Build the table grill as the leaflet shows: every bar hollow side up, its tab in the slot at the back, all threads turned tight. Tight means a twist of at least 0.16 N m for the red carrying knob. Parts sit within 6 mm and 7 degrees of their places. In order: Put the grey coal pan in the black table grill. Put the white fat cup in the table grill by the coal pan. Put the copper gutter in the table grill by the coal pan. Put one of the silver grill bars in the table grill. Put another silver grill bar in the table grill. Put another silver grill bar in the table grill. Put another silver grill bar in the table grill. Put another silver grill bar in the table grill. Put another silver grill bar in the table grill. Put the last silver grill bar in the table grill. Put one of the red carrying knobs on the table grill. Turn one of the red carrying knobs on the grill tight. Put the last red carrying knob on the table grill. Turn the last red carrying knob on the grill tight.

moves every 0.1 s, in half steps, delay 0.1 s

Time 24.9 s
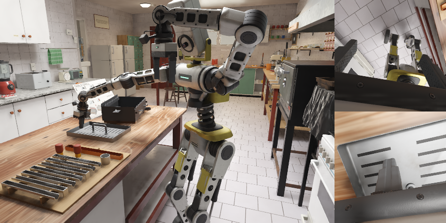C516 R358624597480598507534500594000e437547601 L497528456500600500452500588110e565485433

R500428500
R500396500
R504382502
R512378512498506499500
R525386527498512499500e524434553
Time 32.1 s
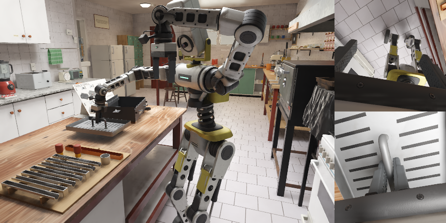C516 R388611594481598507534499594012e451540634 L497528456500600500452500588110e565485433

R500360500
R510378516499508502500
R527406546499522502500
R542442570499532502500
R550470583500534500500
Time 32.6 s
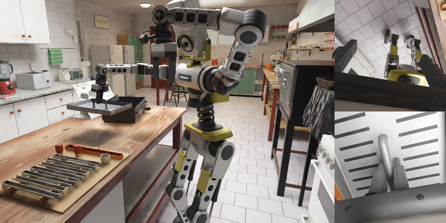C516 R393581603481598510547500588012e459533643 L497528456500600500452500588110e565485433

R553488586500536500500
R553492586500538500500
R554492587500538500500
R554492587500536500500e565510535
R553494584500536500500e565516530 Le499502502
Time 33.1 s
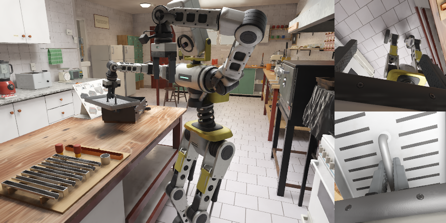C516 R406580625485598515572500569012e473534652 L497528456500600500452500588110e565485433

R553494584500536500500
R553492584500536500500
R555492585501538498500
R553492584500538500500e556510513
R553494584500536500500e555514510
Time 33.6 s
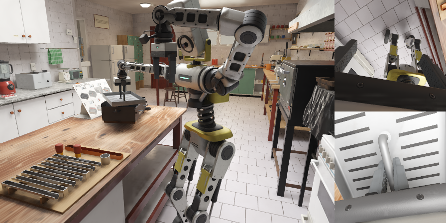C516 R421580651492598519593500536012e494538660 L497528456500600500452500588110e565485434

R553494584500536500500e554514507
R553492584500536500500e550500506
R554492583500536500500e548486505
R554492583501536498500
R549492576500534500500
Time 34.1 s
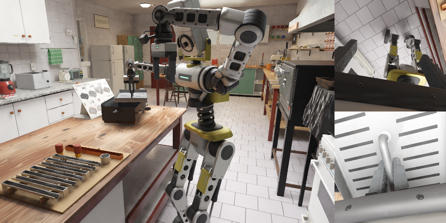C516 R434580672499598520600500506012e505538661 L497528456500600500452500588110e565485433

R539492562502528501500
R527492541502518501500
R512492517500508500500
hold
hold
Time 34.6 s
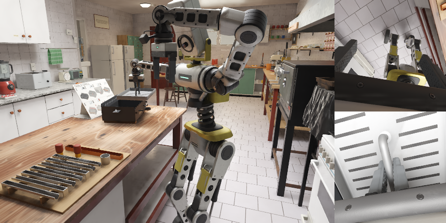C516 R442579684502598520599500488012e511537662 L497528456500600500452500588110e565485433

hold
hold
hold
R502492496
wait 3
R476490500
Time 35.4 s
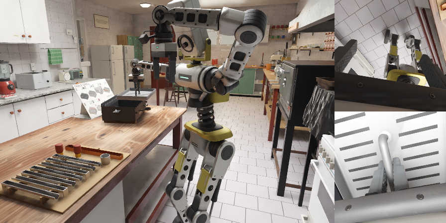C516 R442579683502598520599500488012e511537662 L497528456500600500452500588110e565485433

R453488502e447498500
R439486503501498498500e435500497
R439486503
R439490503
R444496503
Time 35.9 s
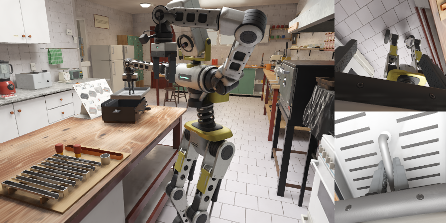C516 R427578685503598520599499488012e495536660 L497528456500600500452500588110e565485433

R457512502500500500500
R473526501
R488536501
R496538498
R501538498
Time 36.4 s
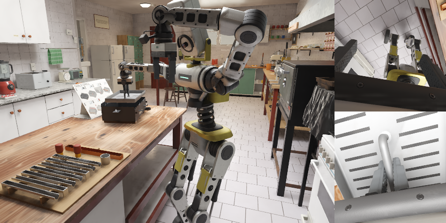C516 R420585685504598520599499488012e488535659 L497528456500600500452500588110e565485433

R502538496
R501546498
R501556498e495508497
R503580499e491510496
R504600502e483510494
